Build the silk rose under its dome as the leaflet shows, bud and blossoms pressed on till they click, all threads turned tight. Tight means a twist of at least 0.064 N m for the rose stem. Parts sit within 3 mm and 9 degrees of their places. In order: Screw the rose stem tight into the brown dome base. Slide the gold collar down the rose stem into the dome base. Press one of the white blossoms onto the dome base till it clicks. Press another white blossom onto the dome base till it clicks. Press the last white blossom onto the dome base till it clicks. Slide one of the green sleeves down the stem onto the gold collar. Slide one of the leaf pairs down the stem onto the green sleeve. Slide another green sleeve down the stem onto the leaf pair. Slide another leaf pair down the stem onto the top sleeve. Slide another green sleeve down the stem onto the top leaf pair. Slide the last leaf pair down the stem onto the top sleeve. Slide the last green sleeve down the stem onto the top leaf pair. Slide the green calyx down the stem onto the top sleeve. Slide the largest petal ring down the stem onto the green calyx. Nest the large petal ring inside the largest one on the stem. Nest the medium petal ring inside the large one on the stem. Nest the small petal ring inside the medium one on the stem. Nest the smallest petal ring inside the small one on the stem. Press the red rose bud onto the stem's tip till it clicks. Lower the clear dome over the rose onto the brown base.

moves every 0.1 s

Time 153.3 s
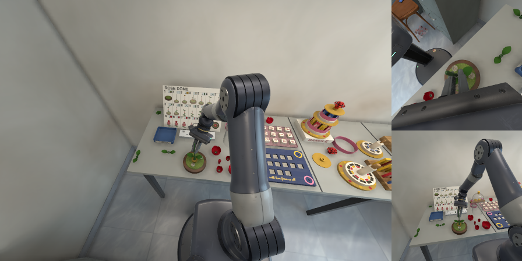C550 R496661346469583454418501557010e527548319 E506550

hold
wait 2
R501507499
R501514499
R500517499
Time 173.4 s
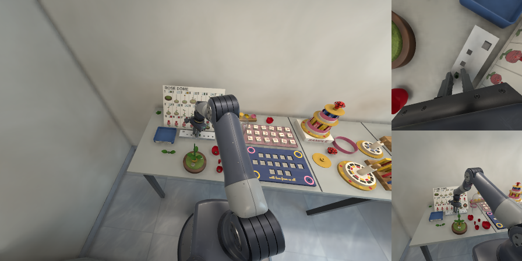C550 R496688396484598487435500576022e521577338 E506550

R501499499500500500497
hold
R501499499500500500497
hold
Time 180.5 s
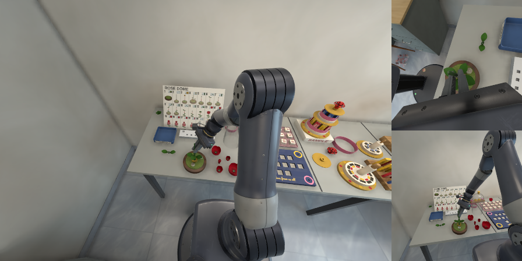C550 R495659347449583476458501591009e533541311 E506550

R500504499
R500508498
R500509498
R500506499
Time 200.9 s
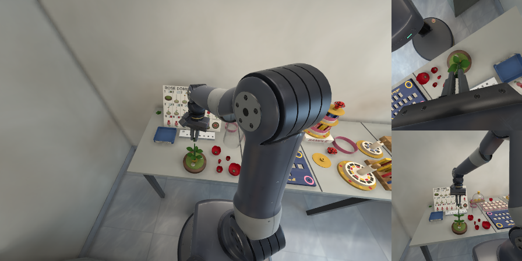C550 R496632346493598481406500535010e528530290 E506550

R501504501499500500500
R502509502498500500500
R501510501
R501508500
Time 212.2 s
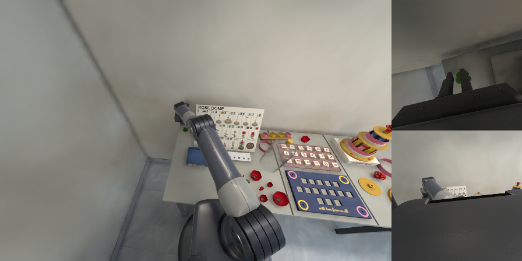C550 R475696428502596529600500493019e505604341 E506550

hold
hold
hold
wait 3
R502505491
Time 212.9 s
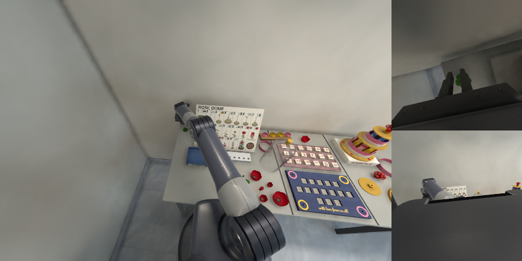C550 R475696429503596529600500491019e505605341 E506550

R504512483
R504514484
R502514490500500501500
R501508495
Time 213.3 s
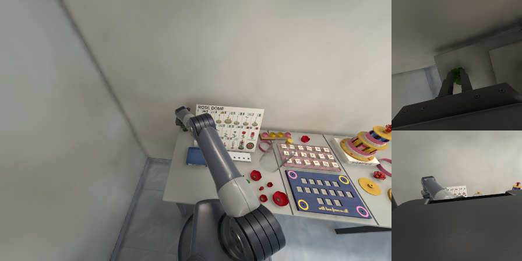C550 R476703424502596529600500491019e505601340 E506550

R501502498
hold
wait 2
R501499499500500500497
R501499499500500500496
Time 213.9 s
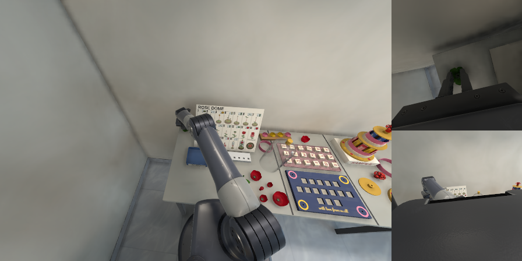C550 R476703423502596529600500491018e505602340 E506550

hold
R501498499500500500497
hold
R500499499500500500497
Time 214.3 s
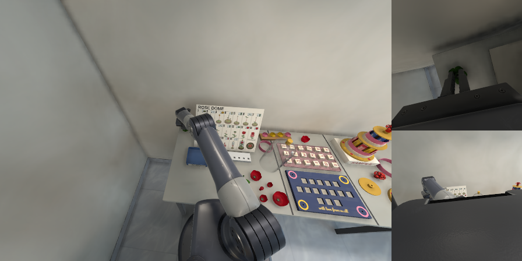C550 R476703423502596529600500491012e505601340 E506550

hold
hold
hold
hold
R501488499
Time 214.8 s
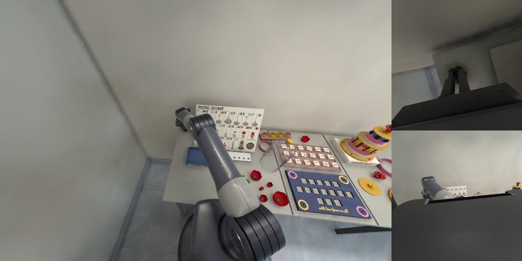C550 R476703423502596529600500491011e505602340 E506550

R501478498
R498471489
R494469478
R491467469
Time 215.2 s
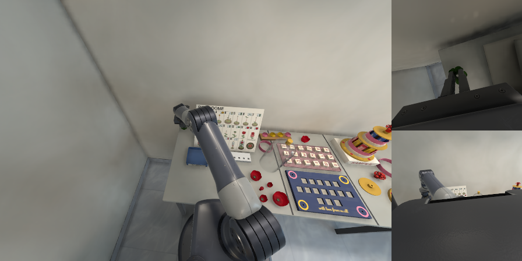C550 R474690417502596529600500492011e504589337 E506550

R491470462500499500500
R494471459
R498469458500499500500
R503468459500499500500
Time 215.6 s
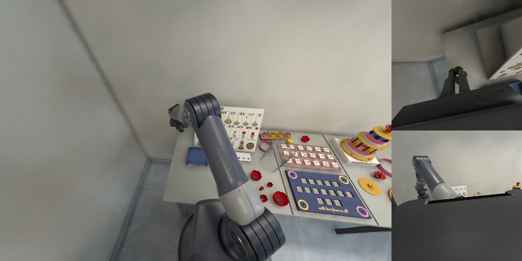C550 R472677400501595530600501493011e503568327 E506550

R508469461500499500500
R512469461500499500500
R517470463
R521469464500499500500
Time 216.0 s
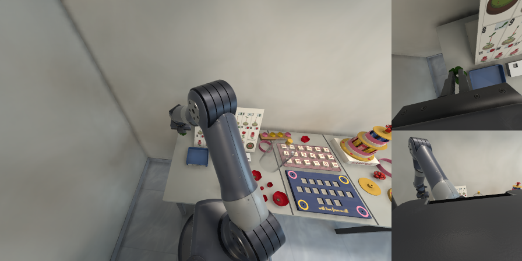C550 R478664384501595531600501495011e508551314 E506550

R523472467
R523475471
R521479477
R516484483500499499500
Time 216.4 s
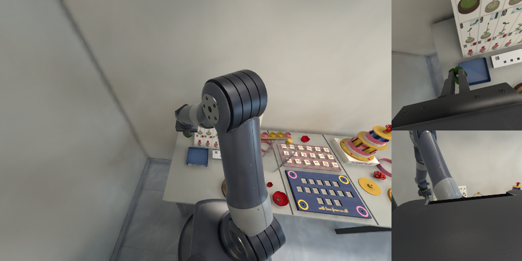C550 R487654372501595531600501495011e516539302 E506550

R511489489
R506494494
hold
hold
hold
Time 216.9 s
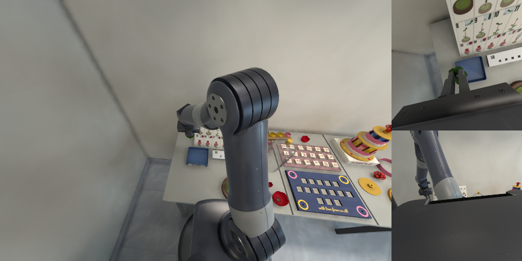C550 R489652370501595531600500496011e518536299 E506550

hold
hold
R502500500
hold
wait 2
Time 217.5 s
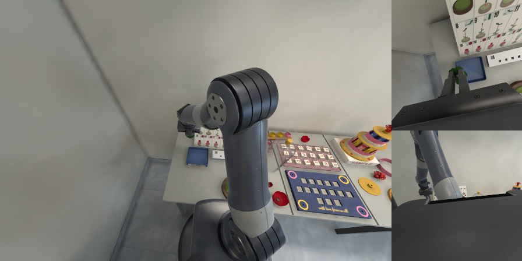C550 R490652371501595531600500496011e518536299 E506550

B498498500
B492493500
B483485500
R502498498500500501500 B474477500
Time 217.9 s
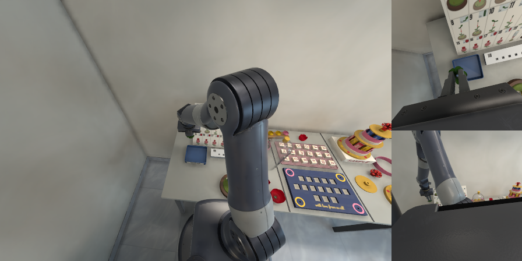C550 R490652370501595531600500496011e518536300 E506550

B466470500
B460465500
R501499498 B456462500
B453459500
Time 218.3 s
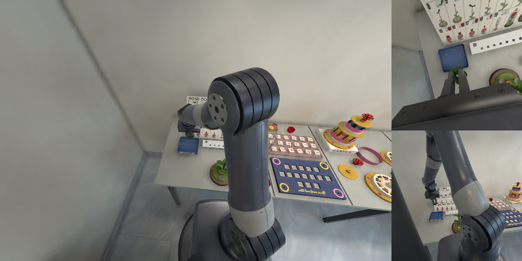C550 R490652370501595531600501496011e517536302 E506550

B452459500
B452458500
B455461501
B458463501
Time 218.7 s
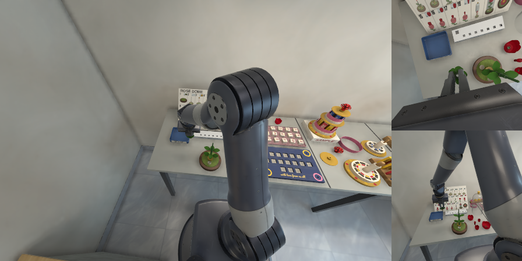C550 R489652371501595531600501496011e517536302 E506550

B465469500
B472476500
B479483500
B488490500
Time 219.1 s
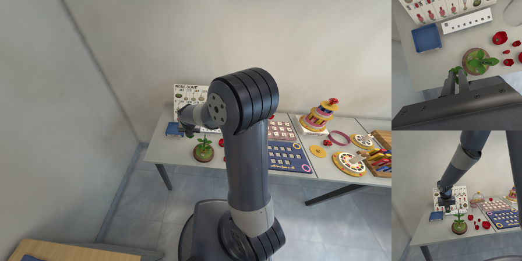C550 R489652371500595531600501496011e518536300 E506550

hold
hold
hold
hold
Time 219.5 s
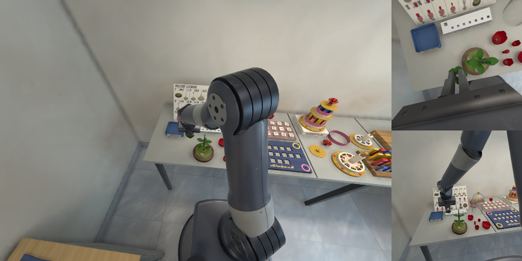C550 R490652370501595531600501496011e519536299 E506550

hold
R507495499
R512490498500499500500
R516487498
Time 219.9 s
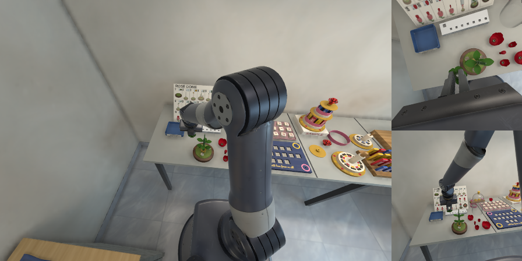C550 R493649370500595530600501497011e520535298 E506550

R516487498501499500500
R513489499501499500500
R509492499500499500500
R505496499
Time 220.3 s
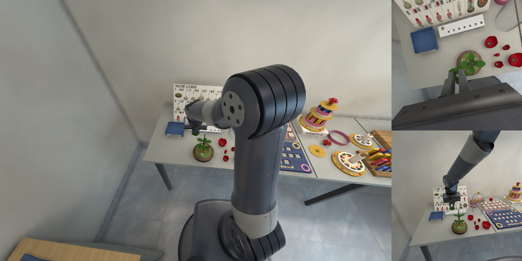C550 R497645370500595531600501498011e524533294 E506550

R503498499
hold
hold
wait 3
R510500501
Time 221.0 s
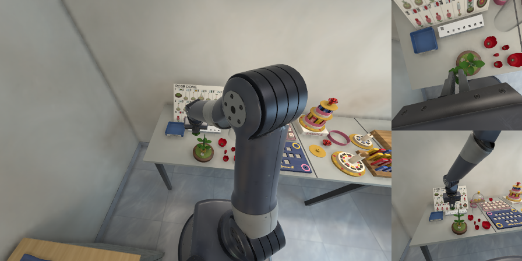C550 R498645370500595531600500498011e524532294 E506550

R520500502501500500500
R526500503
R526501503501500500500
R520504502
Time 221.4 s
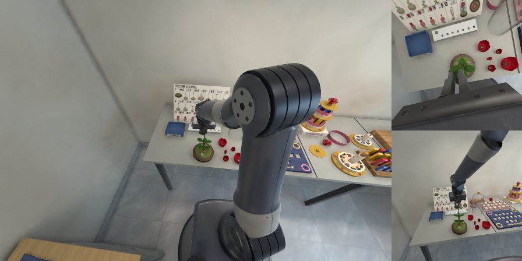C550 R508646372500595532600501498011e528532294 E506550

R511506501
R505507501
R502506500
R501506499
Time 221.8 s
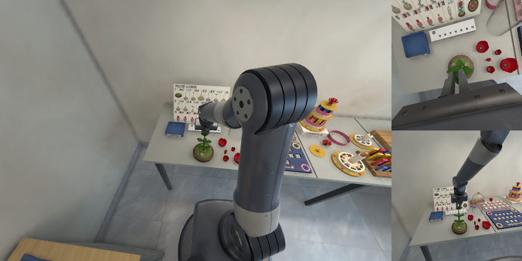C550 R510649372500595532600500498011e529533296 E506550

R501506499
R501506499
R501506499
hold
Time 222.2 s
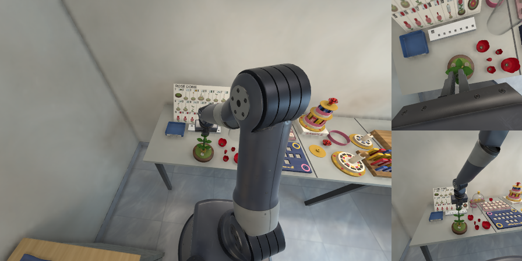C550 R510652372500595532600500498011e528534298 E506550

R500501500
hold
hold
hold
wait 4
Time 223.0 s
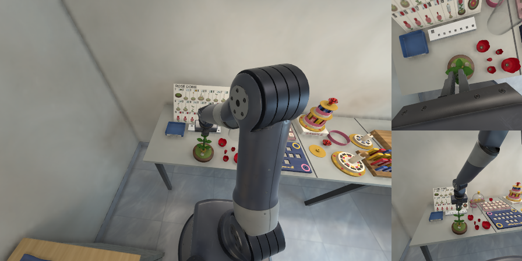C550 R510652372500595532600500498011e528534298 E506550

R500506500
R500513500
R500517500
R500516500
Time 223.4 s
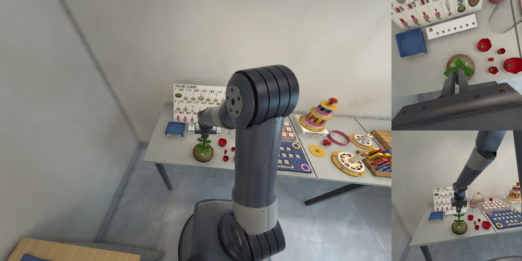C550 R510657372500595532600500498011e527536302 E506550

R500513500
R500510500
R500506500
hold
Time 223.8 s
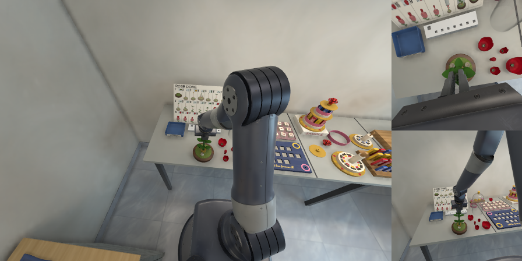C550 R510661372500595532600500498011e526538305 E506550

hold
hold
R500499500501500500505
hold
hold
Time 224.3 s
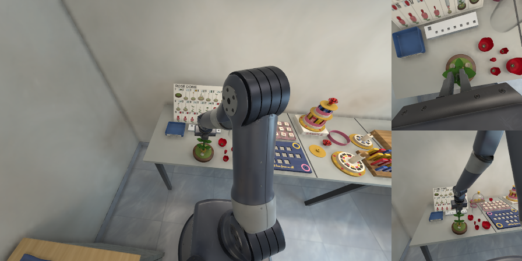C550 R510661372500595533600500498016e526538304 E506550

hold
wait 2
R501488499
R502475499500500500540
R502468497499499500540
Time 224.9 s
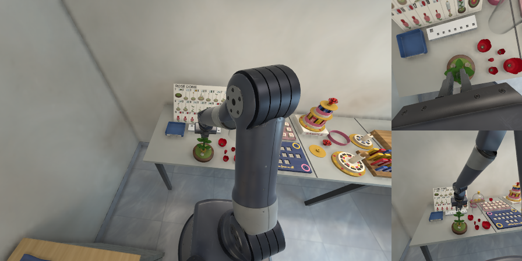C550 R510654372500595532600500499023e527535301 E506550

R505469493499498500540
R515487480497494500540
R525509467495490500540
R531519461494488499540
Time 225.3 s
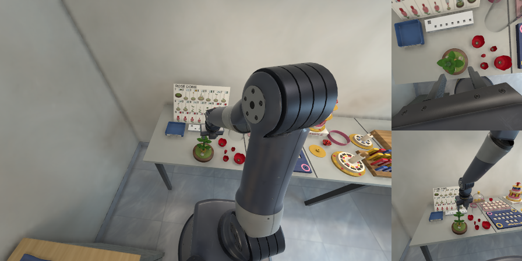C550 R516651364498596528600500507055e532531293 E506550

R532522461495487499533
R534525463494487499500
R536528467494487499500
R538530476494487498500
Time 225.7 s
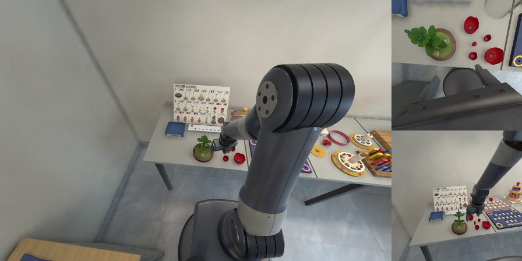C550 R531661349494598519597500526088e538531294 E506550

R540533482494486498500
R541533494494486497500
R542532503494486497500
R542530512495486497500
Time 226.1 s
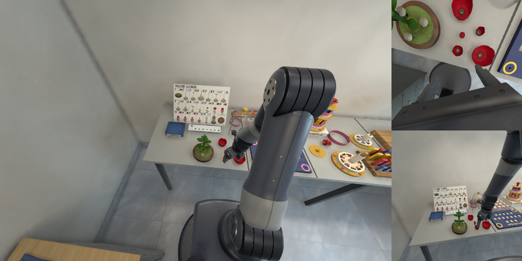C550 R551678347495600508588501548088e548539308 E506550

R540527518495487496500
R535523520496489496500
R531519520496490497500
R523513515497493498500
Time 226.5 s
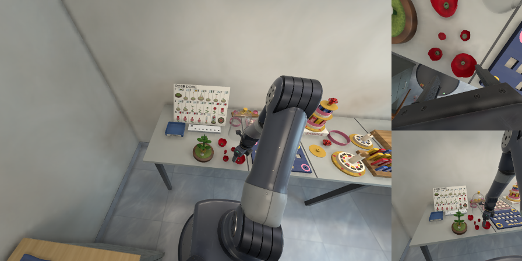C550 R566688355498600501579501562088e557550320 E506550

R515508511499495498500
R507504505
hold
hold
R500499499500500500500
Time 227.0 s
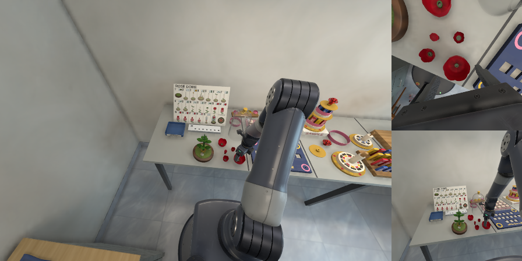C550 R569690357500600500576500564088e559553323 E506550

hold
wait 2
R500506500
R499513500
R499516500
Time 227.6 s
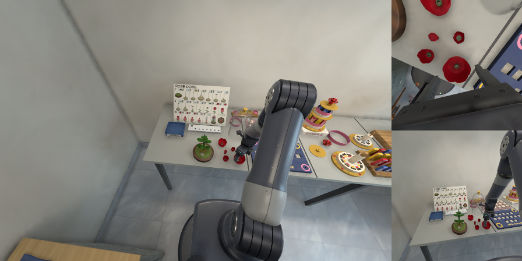C550 R568693357500600500576500564088e560556325 E506550

R500513500500500499500
R500511499
R500509499500500500500
R500505499
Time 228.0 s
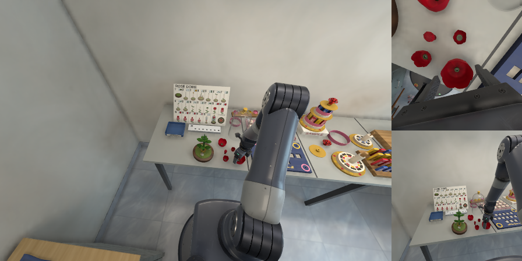C550 R568698357500600500576500564088e560560328 E506550

hold
hold
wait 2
R500499499500500500497
R500499499500500500496
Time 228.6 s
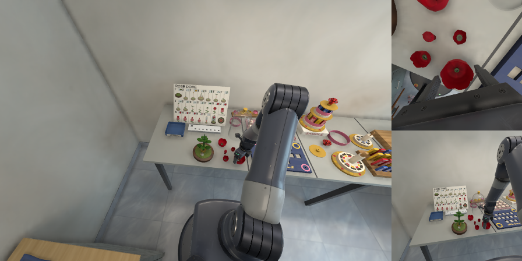C550 R568698357500600500577500564084e560560328 E506550

hold
R501500499500500500497
hold
R500500500500500500497
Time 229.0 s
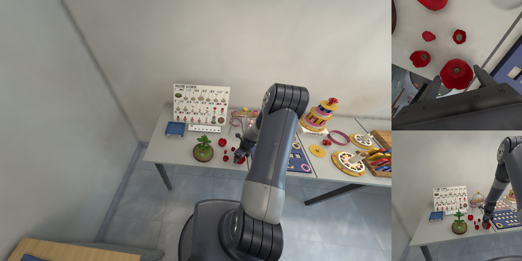C550 R569698357500600500577500564078e561560328 E506550

hold
R500499499500500500497
hold
R500499499500500500497
hold
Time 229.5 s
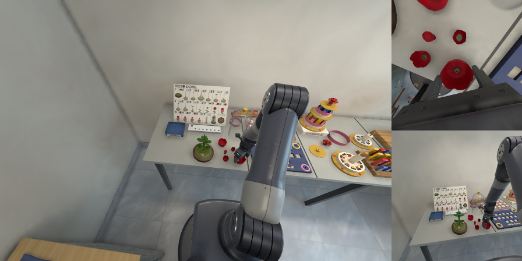C550 R568698357500600500577500564074e560560328 E506550

hold
R500500499500500500496
R500500499500500500509
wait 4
R500488499
R499477499500501500500
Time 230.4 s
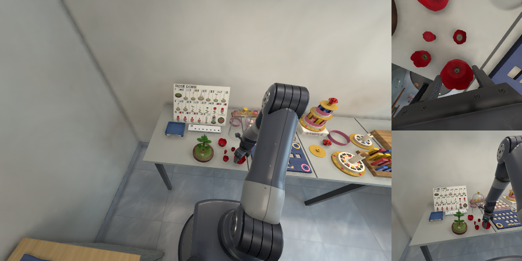C550 R568697357500600499577500564074e560559327 E506550

R493468500500505500500
R486464501500509500500
R479461501500513500500
R474461500500516500500
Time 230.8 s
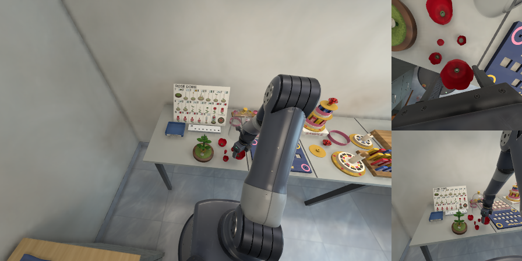C550 R564683358500600500583500556074e554548318 E506550

R473461500500518500500
R473460501500518501500
R473461501500518501500
R473461501500518500500
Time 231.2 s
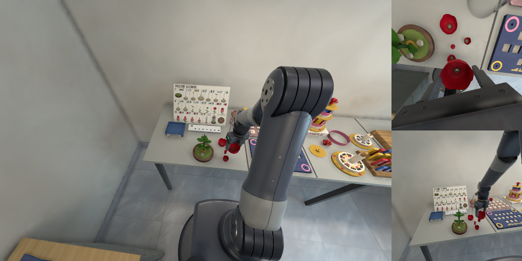C550 R551664358500600500596500529074e546538307 E506550

R473461501500518500500
R473461501500518501500
R476466501499516501500
R479470501499513500500
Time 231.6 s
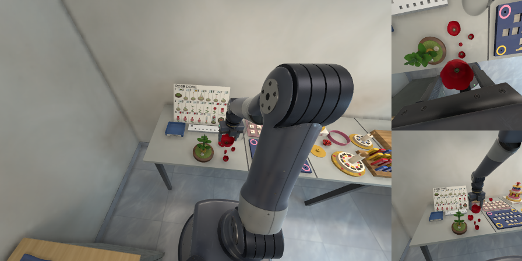C550 R539647359500600499600500503074e540532296 E506550

R484477501500510500500
R490484500500507501500
R495492500500504501500
hold
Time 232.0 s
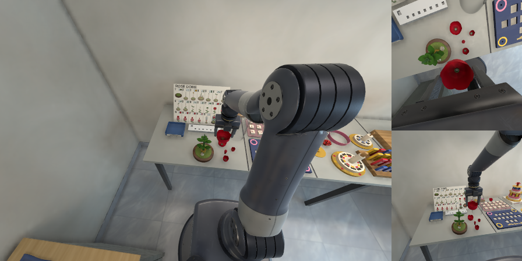C550 R534640359500600499600500492074e539530292 E506550

hold
R501500499
hold
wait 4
R491500505
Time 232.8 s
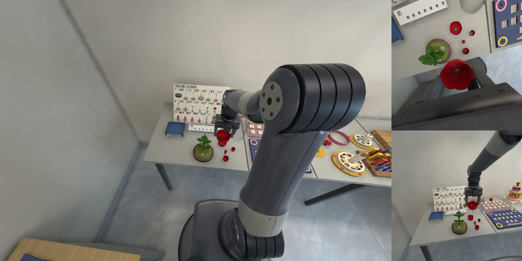C550 R534640359500600499600500491074e539530292 E506550

R482500510
R476500513
R474501513
R474501513
